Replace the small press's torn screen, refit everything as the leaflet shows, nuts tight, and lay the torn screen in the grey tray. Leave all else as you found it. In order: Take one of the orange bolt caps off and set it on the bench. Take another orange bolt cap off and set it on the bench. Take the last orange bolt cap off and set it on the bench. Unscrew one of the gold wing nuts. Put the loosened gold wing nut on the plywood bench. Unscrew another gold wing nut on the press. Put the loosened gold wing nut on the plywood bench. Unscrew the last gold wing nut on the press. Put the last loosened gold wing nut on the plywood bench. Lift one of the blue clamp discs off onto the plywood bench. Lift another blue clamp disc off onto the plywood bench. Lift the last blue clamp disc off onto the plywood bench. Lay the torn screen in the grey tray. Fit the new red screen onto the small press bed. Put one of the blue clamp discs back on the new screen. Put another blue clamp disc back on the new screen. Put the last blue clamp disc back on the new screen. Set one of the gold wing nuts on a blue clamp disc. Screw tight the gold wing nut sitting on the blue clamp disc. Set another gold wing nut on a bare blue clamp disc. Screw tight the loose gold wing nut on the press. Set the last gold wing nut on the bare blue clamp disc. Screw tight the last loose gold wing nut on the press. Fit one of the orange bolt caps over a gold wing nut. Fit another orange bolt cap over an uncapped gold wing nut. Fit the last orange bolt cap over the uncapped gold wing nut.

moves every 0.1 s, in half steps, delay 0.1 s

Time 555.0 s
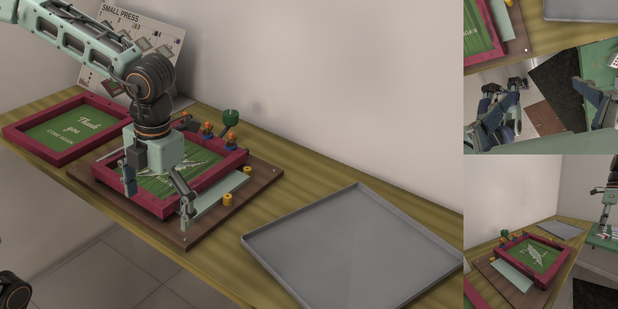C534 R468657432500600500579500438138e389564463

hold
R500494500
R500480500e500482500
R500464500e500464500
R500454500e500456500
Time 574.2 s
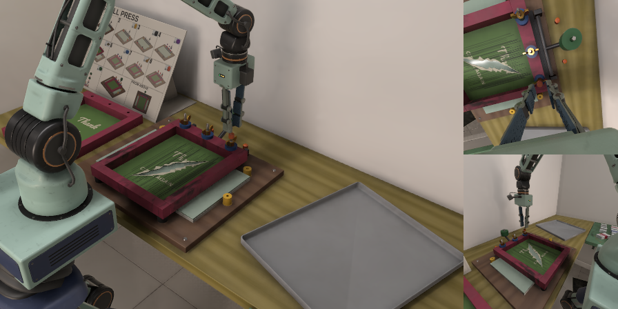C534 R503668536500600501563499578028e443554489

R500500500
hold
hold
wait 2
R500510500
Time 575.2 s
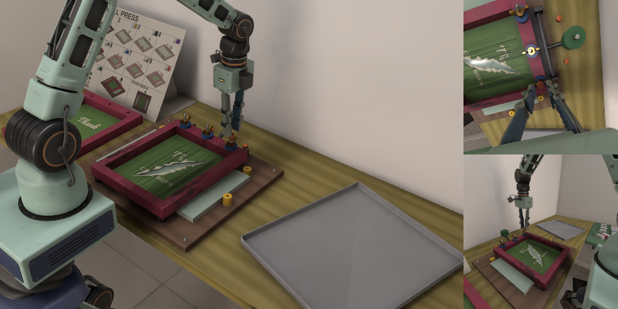C534 R503671536500600500563500577028e444555490

R500510500500500500479
R500502500
R500502500500498500500
hold
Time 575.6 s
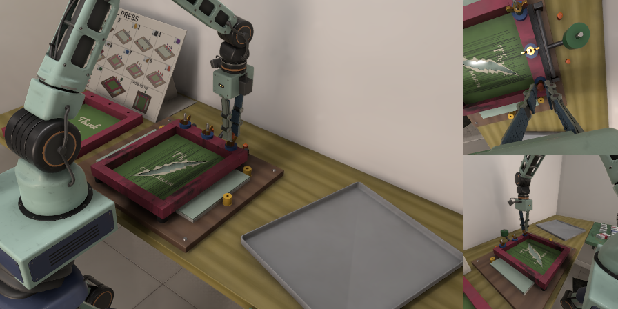C534 R503674536500600500564500577016e445556491

hold
hold
R500500500
R500492500
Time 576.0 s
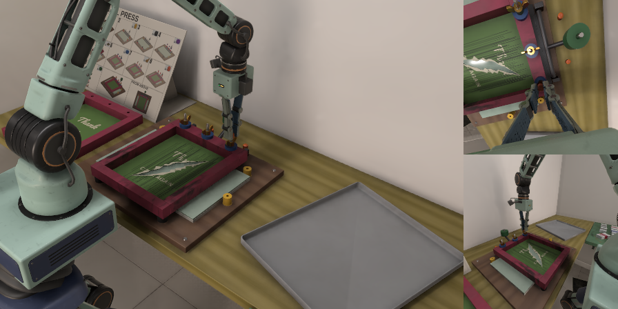C534 R503674536500600500563500578014e445556491

R500480500
R500468500
R503454503
R515470518
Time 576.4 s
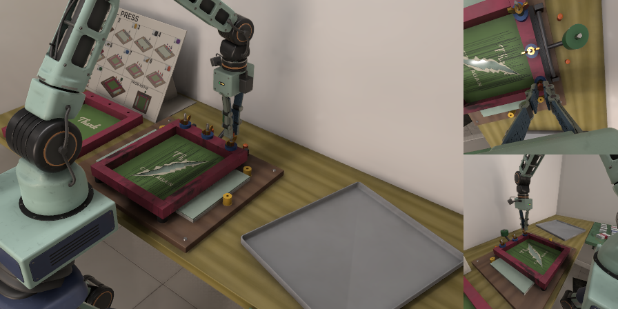C534 R503671536500600500563500578014e444555490

R531484539
R551496561
R562508575
R557540571
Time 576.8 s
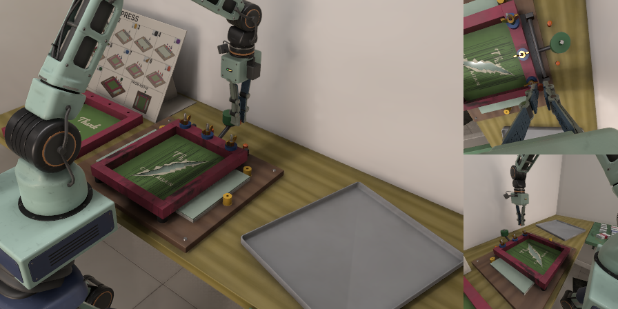C534 R509667544500600500563500578014e448559494

R544570556
R525594532
R510606512
R501602503
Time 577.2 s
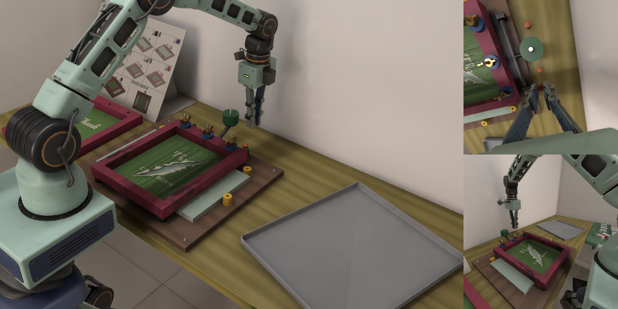C534 R519680556499600499563501578014e458574505

R498586499e512534521
R500556500
R500530500
hold
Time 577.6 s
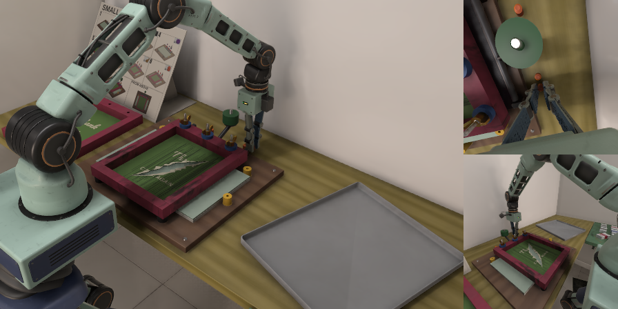C534 R519699557500600500563500578014e462582509

hold
hold
R500502500500500500514
hold
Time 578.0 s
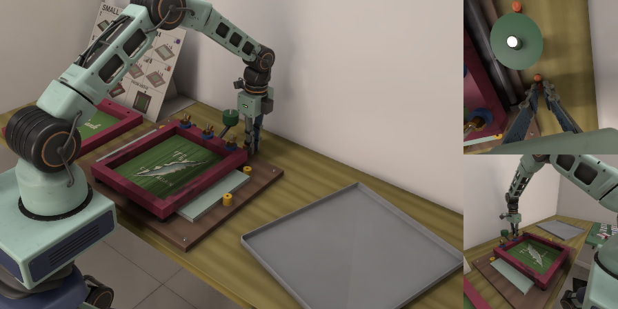C534 R519699556500600500563500578014e462582509

hold
hold
R500488500
R500468500
